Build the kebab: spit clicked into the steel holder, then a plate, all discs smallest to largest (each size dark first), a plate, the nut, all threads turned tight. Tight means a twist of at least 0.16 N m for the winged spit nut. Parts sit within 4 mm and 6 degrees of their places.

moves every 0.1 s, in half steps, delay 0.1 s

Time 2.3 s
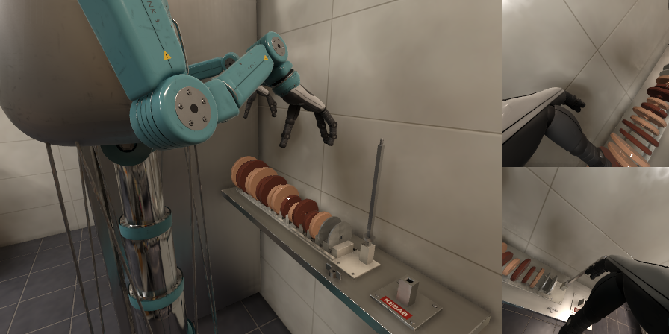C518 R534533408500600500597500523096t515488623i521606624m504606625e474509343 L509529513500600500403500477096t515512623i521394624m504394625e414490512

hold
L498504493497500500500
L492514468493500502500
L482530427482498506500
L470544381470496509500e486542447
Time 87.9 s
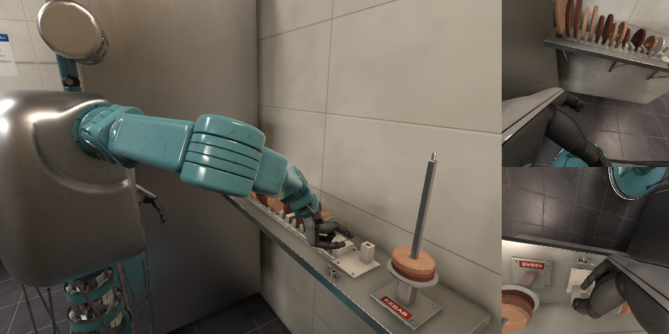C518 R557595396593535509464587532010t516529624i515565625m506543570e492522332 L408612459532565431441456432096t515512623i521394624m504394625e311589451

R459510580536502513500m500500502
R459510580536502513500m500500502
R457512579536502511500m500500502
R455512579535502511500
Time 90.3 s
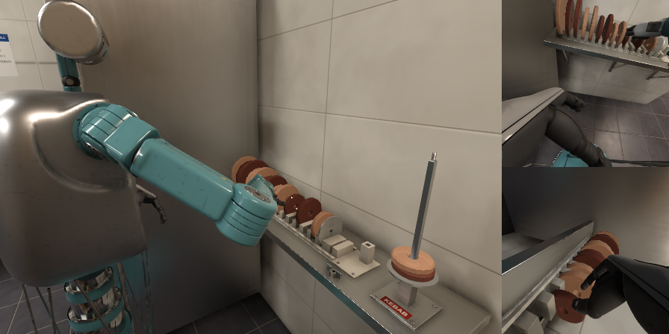C518 R526603470571559540451500587010t516529624i516565625m507544575e499555361 L408612459532565431441456432096t515512623i521394624m504394625e311589451

R529482515481500533500
R526482516482500531500
R519490512489500521500
R510500511495500511500
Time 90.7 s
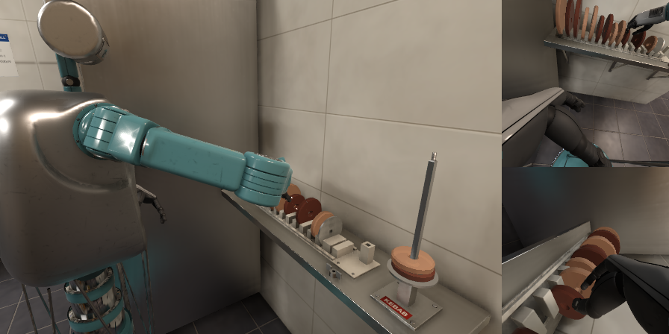C518 R531600472555578530451501587010t516529624i516565625m507544575e506542370 L408612459532565431441456432096t515512623i521394624m504394625e311589451

R507506505
R507508505i499500501
R507512505i499501501
R506512507
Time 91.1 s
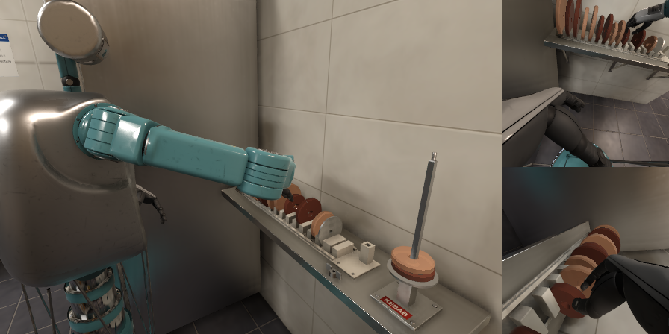C518 R533601473551581528451500587010t516529624i515564625m507544575e506541373 L408612459532565431441456432096t515512623i521394624m504394625e311589451

R507514505
R508518506
R510520507m499500500
R509518508i500501500m499501501
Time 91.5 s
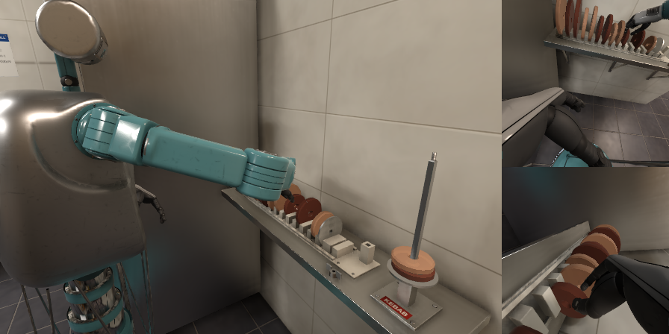C518 R534602474551581530451499587009t516529624i515565626m507543573e506542374 L408612459532565431441456432096t515512623i521394624m504394625e311589451

R503510508
hold
Ri500503500
hold
